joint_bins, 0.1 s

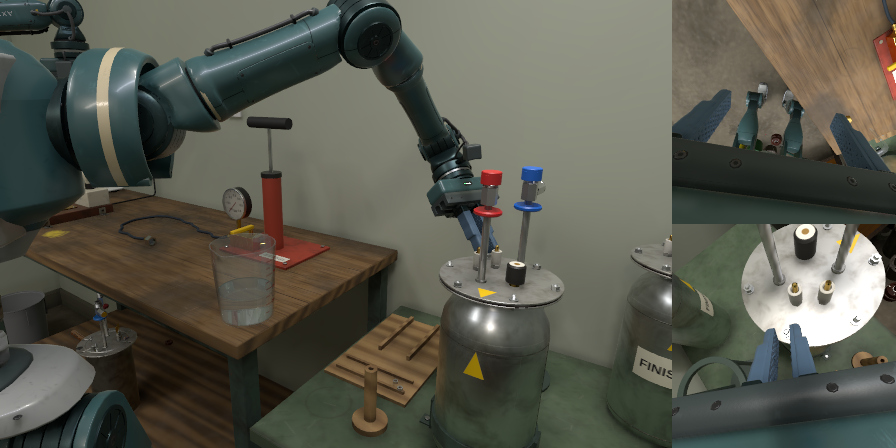R joints -5 116 -50 77 102 -79 -45, 107 -731 984, -65 -21 -73, -32 95 2, 14. L joints 118 12 -97 72 -63 98 -120, 483 28 1176, 0 0 -100, 0 -100 0, 110. Torso joints 415. Base. Camera -553 -409 1231, 95 -11 -29, -11 -99 0

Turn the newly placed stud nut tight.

129 132 122 132 131 133 127 32 128 128 128 128 128 128 128 255 128 128 128 128
